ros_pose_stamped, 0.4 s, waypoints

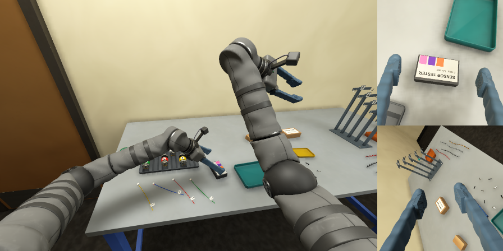R 682 -167 428, 42 -80 -43, -76 -5 -65, 45. L 636 66 83, 43 -59 -68, -81 -58 0, 118. Camera 106 27 599, 81 25 -53, 30 -96 0
right_pose: {position: {x: 0.6822, y: -0.1669, z: 0.4281}, orientation: {x: 0.495, y: -0.686, z: 0.528, w: 0.077}}
right_gripper: {position: 0.0450}
left_pose: {position: {x: 0.6360, y: 0.0659, z: 0.0830}, orientation: {x: 0.816, y: -0.419, z: 0.355, w: 0.180}}
left_gripper: {position: 0.1183}

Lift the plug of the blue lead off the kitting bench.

right_pose: {position: {x: 0.7065, y: -0.1065, z: 0.4046}, orientation: {x: 0.619, y: -0.519, z: 0.589, w: 0.026}}
left_pose: {position: {x: 0.6360, y: 0.0658, z: 0.0830}, orientation: {x: 0.816, y: -0.418, z: 0.356, w: 0.180}}
